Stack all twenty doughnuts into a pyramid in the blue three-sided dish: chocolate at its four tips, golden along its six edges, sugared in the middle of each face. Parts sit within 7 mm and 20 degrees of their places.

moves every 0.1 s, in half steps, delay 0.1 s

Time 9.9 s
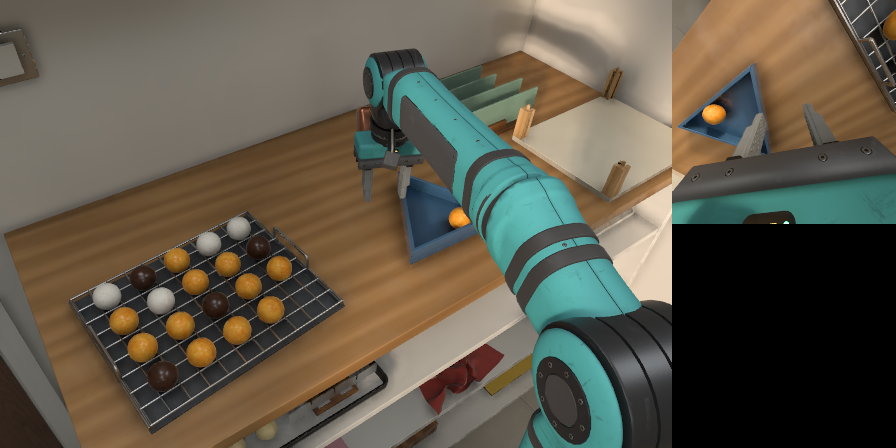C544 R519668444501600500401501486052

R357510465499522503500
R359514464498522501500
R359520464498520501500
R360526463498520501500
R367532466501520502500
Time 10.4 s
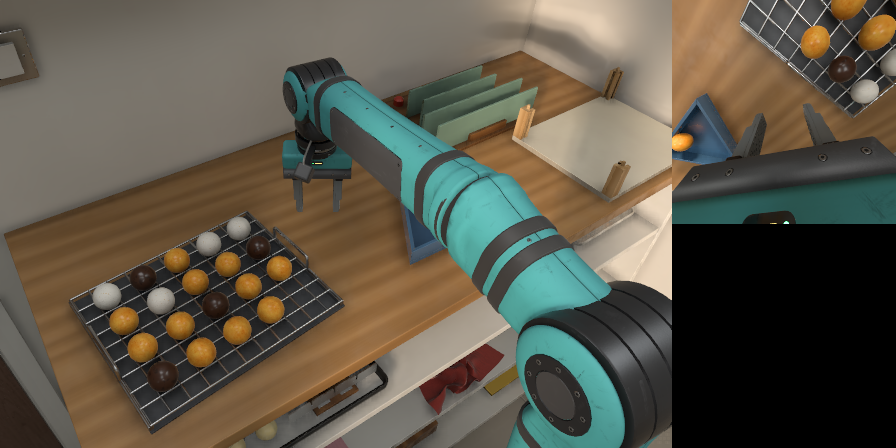C544 R490670436501600500400501501052

R385536470501518502500
R409536478501514502500
R442530485499510503500
R468522492
R488512495
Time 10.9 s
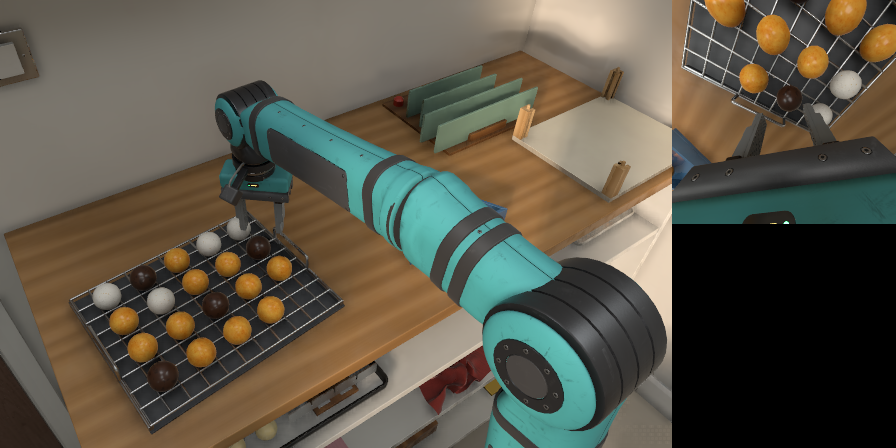C544 R469678432501600500401501512052

hold
hold
hold
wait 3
R502502499
R503520501
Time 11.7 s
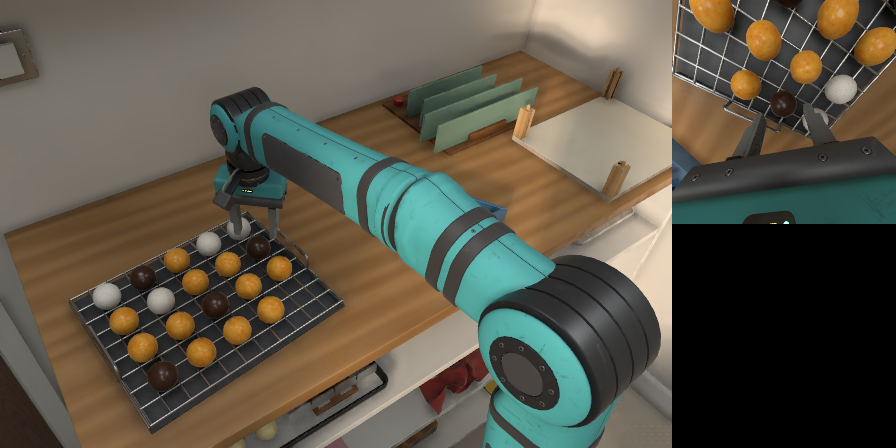C544 R468679431500600500401500513052

R503538501
R503550501502500499500
R502546499
R502534499
R502520499
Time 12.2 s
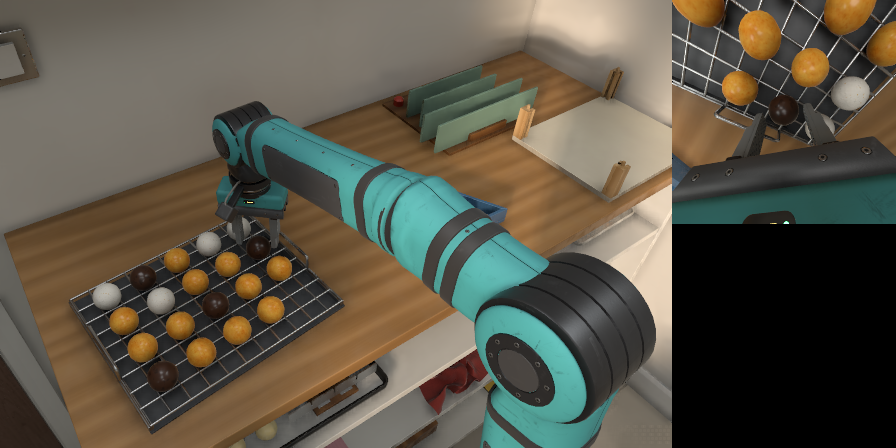C544 R468687432500600500401500513052

R502508499
R502502499500500500489
hold
hold
hold
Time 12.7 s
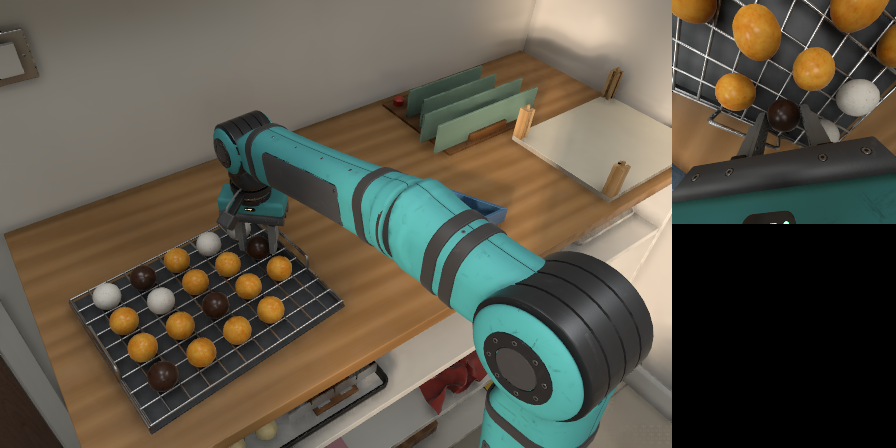C544 R468689432501600500401501513044

hold
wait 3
R504492498
R509474500
R520454503500502500500
R549434512498504496500
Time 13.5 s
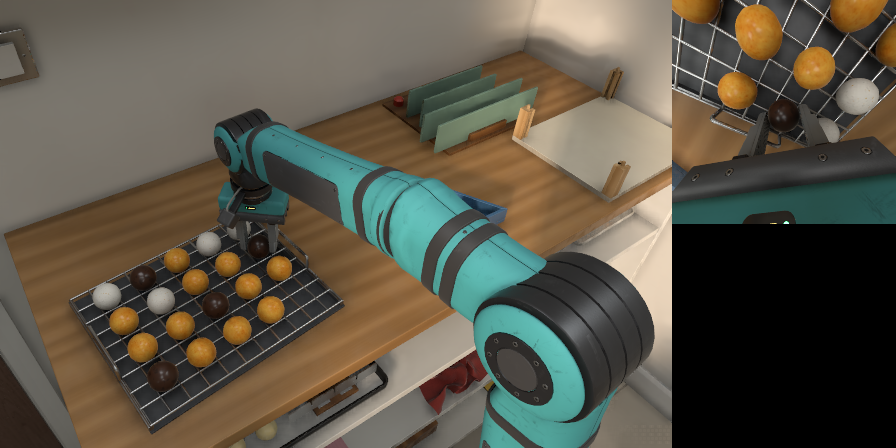C544 R469686432501600500401501513042

R578428520498508492500
R607432527498510488500
R622442533497512486500
R631454535497512486500
R634464535496514484500
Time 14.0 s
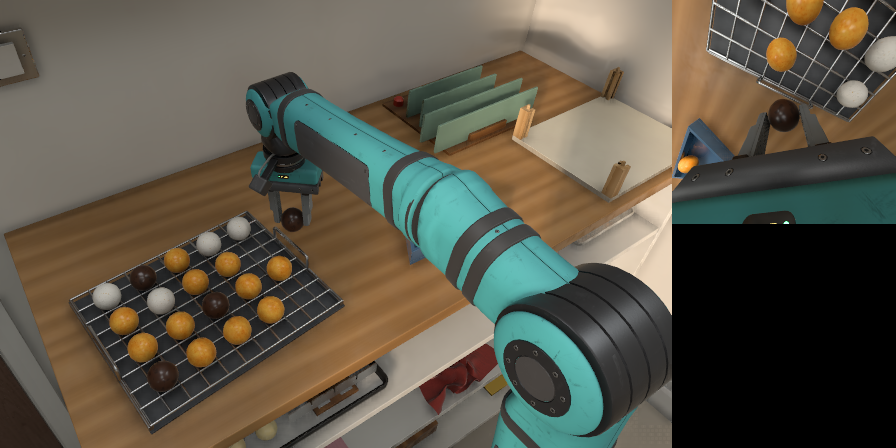C544 R490674437507600498402508520042

R637472536498514483500
R637476536497514481500
R639482535497514481500
R639486535495514482500
R640490534495514482500
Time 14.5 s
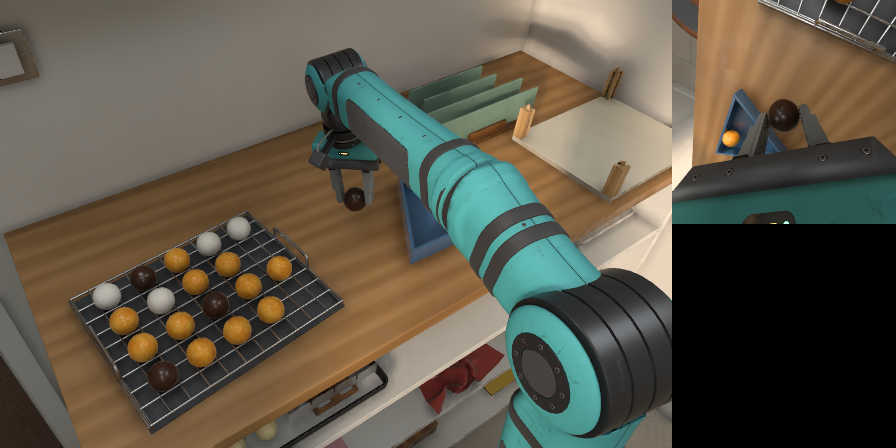C544 R518669445518598494406519529042

R640494537495512482500
R640498537495512482500
R640502537495512482500
R639504535493514483500
R639508535493514483500
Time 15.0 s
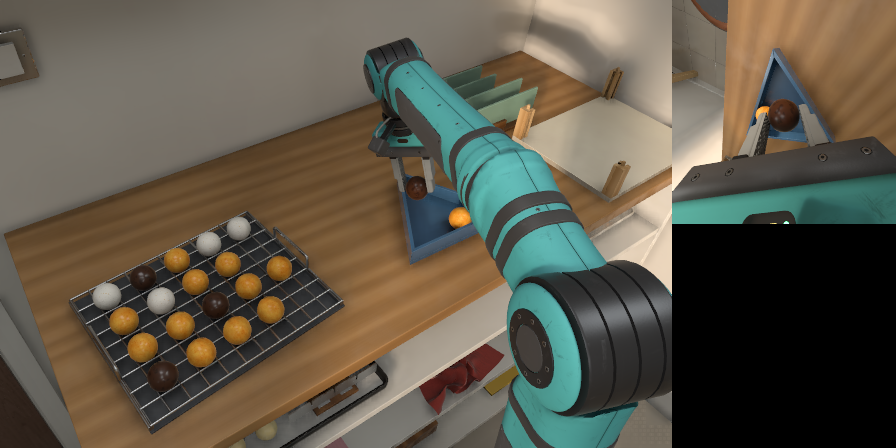C544 R547669453528595488412531537042

R636516534494514485500
R629524534494512485500
R610532528495510487500
R584534521496508488500
R551532511
